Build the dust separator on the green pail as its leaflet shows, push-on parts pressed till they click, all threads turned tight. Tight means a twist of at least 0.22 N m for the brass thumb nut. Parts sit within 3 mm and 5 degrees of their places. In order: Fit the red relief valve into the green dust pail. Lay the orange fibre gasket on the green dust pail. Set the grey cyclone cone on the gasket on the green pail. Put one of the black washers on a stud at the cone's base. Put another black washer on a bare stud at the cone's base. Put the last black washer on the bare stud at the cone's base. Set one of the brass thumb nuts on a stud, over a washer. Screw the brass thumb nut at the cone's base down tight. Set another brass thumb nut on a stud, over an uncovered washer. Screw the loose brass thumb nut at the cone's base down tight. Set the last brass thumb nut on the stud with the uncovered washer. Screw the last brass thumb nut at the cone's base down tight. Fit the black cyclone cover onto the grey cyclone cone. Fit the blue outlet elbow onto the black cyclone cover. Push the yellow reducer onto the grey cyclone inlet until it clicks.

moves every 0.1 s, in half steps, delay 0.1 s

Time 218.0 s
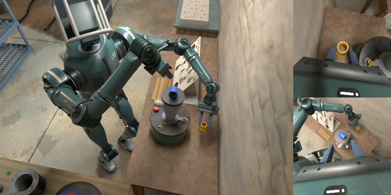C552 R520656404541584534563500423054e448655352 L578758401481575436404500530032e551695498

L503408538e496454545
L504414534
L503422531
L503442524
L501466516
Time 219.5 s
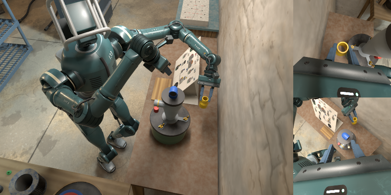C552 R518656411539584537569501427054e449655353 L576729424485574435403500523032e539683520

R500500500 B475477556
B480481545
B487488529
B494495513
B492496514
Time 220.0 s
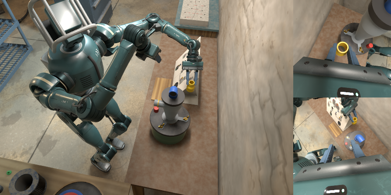C552 R507656427532584544581500441054e451655358 L562729451497574433400500505032e509683538

B484492529
B474486547
B467482557
B466481559
B470483553
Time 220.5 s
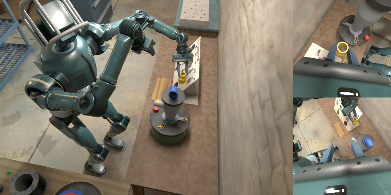C552 R499656440525584547588500452054e452655364 L550729471505574433400500492032e486683550

B478488540
B488494522
hold
hold
hold
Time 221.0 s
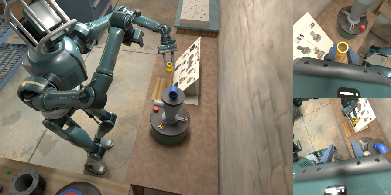C552 R488656451520584550593500463054e451655370 L535729488514574435402500479032e461683559

hold
hold
hold
hold
R493500493 L498498496502502497500
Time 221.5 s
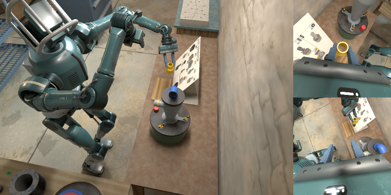C552 R489656451520584550593500463054e451655370 L536729487513574435402500480032e462683559

R487502484 L494494491505506493500
R486510467504500498500 L487488484508512488500
R492518451508498498503 L483486476511516483500
R504528437511498498500 L480484472515518479500
R514538430514496497506 L480482469516520477500
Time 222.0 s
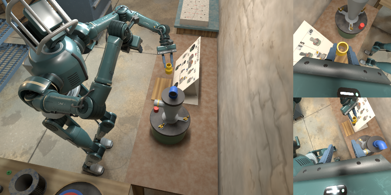C552 R486659443520582554593501464057e450659362 L533727483515577439401511490032e462681559

R523544431515496496500 L477482470516520477500
R528546434516496494508 L476482467516520477500
R530546435516496494500 L476482467516520477500
R531548437518496495508 L478482468516522477500
R534550439518496495500 L478484468516522477500
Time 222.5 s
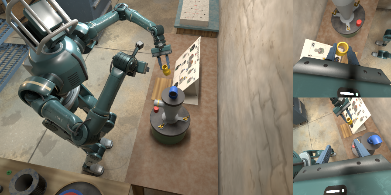C552 R493671424522572566594501467075e443677345 L527722475522582447406533512032e462677558

R535552442516498494507 L478486465517520478500
R536554444515498496500 L478486465517520478500
R536556447517496497508 L478486465516522477500
R538558451518496495500 L476488467515522479500e507476486
R539560454516498494507 L476488467515520479500e508474484
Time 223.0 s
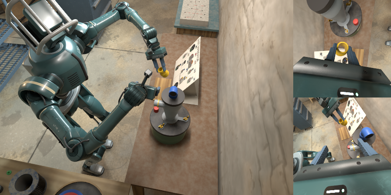C552 R503685409523559577596502470094e436693337 L521718466530584454420549536032e464674555

R539562457516498494500 L476486464516520477500e512484482
R539564461516496494507 L476488464516520477500e514486480
R541568468518496495500 L478492465516522477500
R541570475518496495500 L479492464516522477500
R540572481516498494500 L477492463516520477500
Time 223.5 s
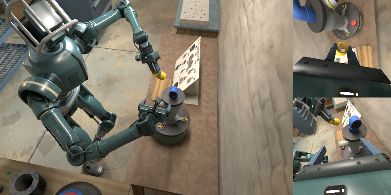C552 R514703398523545587596501474108e432705337 L515715456540582460441557558032e467668550

R538574490516498494500 L476492464516520477500
R539574500515498496500 L476492464516520477500
R538574509515496496500 L476494464516520477500
R533576520512498496500 L477496463516522477500
R530574530507498497500 L477496463516522477500
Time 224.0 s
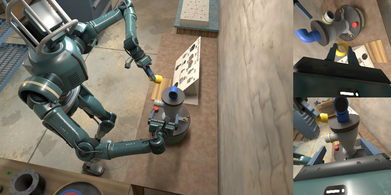C552 R524723397522530593597501477108e437715347 L508713446550578463467557575032e471664542

R527568535504500498500 L475498461516520477500e514478459
R521560536 L475498461516520477500
R514544529 L475498461516520477500
R509526518 L476500464516522477500
R504512508 L476502464516522477500
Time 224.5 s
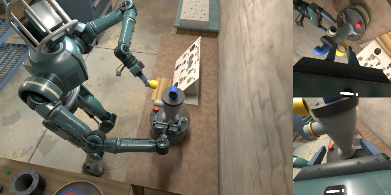C552 R530738406522527594597500477108e442719358 L501712436560571463495549587032e475659531

L477502463516520477500
R500500500 L477502463515518479500
L480502469514516480500
L486502478509514487500
L490502486506508492500
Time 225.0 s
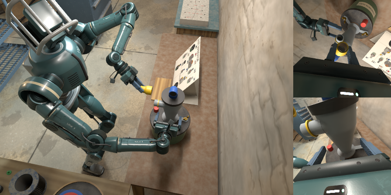C552 R530739407522527594597500477108e443719359 L495713427566564461519535591032e478656519

hold
L499500497501502498500
hold
hold
R504498505
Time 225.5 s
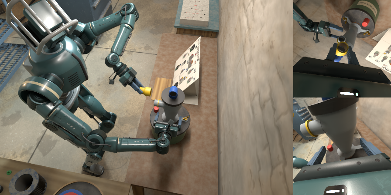C552 R530739407522527594597500477108e443719359 L495713425567563460523533591032e478656516

R505498513
R510500528
R513504541
R514508551
R513514555
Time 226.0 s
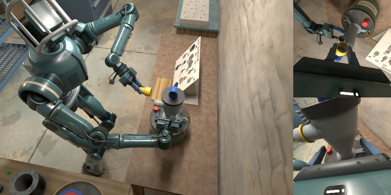C552 R533740413522527594597500477108e445718363 L495713425567563460523533591032e478656516

R511514548
R510510538
R508506524
R503504514
R501502506
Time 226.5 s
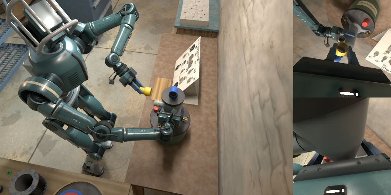C552 R535742424522527594597500477108e448718371 L495713425567563460523533591032e478656516

hold
hold
R500500500500500500476
hold
hold
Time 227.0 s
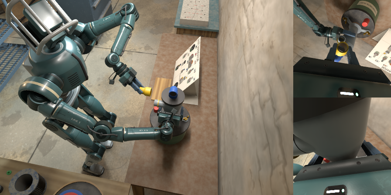C552 R535742424522527594597500477100e448718371 L495713425567563460523533591032e478656516

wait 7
R503500499
hold
hold
hold
L502506497
L503514495
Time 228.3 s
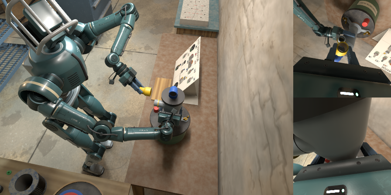C552 R535742424522527594597500477093e448718371 L495713425567563460523533591032e478656516

L507524490
L510532485
L511538483501498503500e510516475
L511538483
L511536483
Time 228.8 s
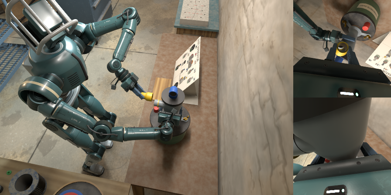C552 R535742424522527594597500477093e448718371 L497721422567564461522533592032e480659512

L512532486
L512520489
L514512493
L521506495
L526502494
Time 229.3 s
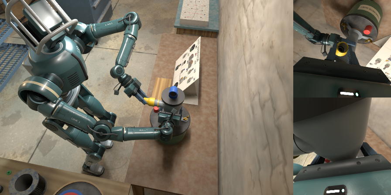C552 R535742424522527594597500477093e448718371 L500727419567564461522533592032e481664508

R498500499499502497500 L529500493
R493500500497506493500 L529500493
R486500503497510491500 L528500495
R479500505496510488500 L536500493
R476498508500508490500 L539500495
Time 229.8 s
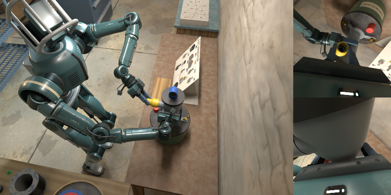C552 R535743424527529592596497473093e446720369 L504727417565565460523533591032e482664508

R476498508501504491500 L541502497
hold
R477494506
hold
R477494506502496494490
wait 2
R478496504 L540502501
R482496505502494497500 L535502502
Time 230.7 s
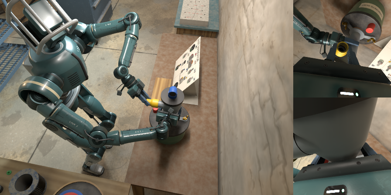C552 R535743424531529591595496469092e443723366 L503727416564566461522533592032e481664507

R492496502502490501500 L525502505
R498496499504486505500 L514502507
R505496496506484509500 L506502509
R506496495504482512500 L495504511
R506496492 L490506510
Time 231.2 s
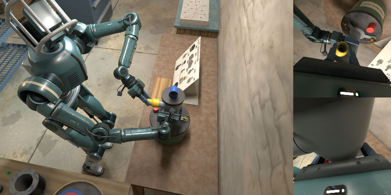C552 R535743425526527593596499474092e446720369 L504726416566564461520535592032e482664507

R508494488501490506500 L488508511
hold
hold
L490502508
R500490490
